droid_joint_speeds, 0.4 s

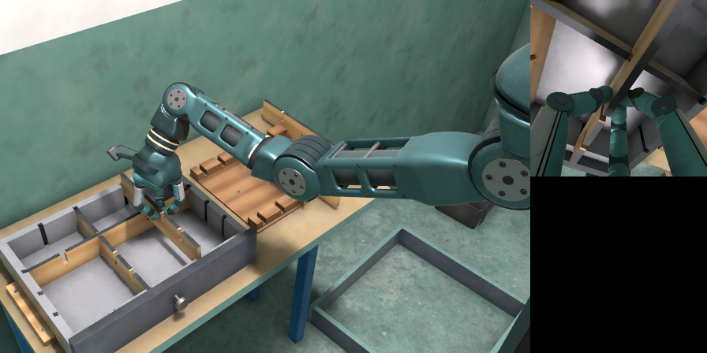R joints 20 54 48 39 -91 108, 646 -129 83, 0 1 -100, -55 -83 -1, 2, tips 0 -15 152, 5 3 151, -5 3 148. Torso joints 654. Base. Camera 273 624 895, 16 -74 -65, -97 -25 5

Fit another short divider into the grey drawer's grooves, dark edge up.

[0.00, -0.01, -0.21, 0.00, 0.16, -0.13, 0.82, 0.000, 0.000, 0.000, 0.000, 0.000, 0.000, 0.000, 0.000, 0.000, 0.000, 0.000, 0.000, 0.000]
